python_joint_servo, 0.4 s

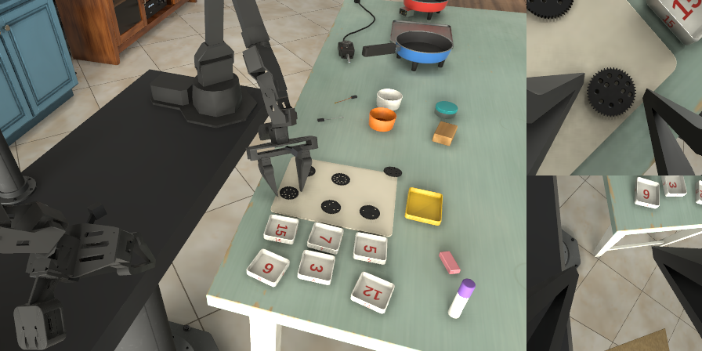R joints 61 -21 135 -1 30 139, 231 -172 153, 30 50 -81, 91 11 40, 66. L joints 39 9 132 34 12 134, 347 208 15, 29 -39 -87, -80 -60 0, 53. Camera 535 -461 635, -26 72 -64, 94 34 0
right.servo_j([1.056, -0.358, 2.352, -0.022, 0.524, 2.423])
right.gripper.move(0.066)
left.servo_j([0.678, 0.155, 2.312, 0.587, 0.215, 2.346])
left.gripper.move(0.053)

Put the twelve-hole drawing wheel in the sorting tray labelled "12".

left.servo_j([0.685, 0.154, 2.313, 0.587, 0.216, 2.347])
left.gripper.move(0.044)
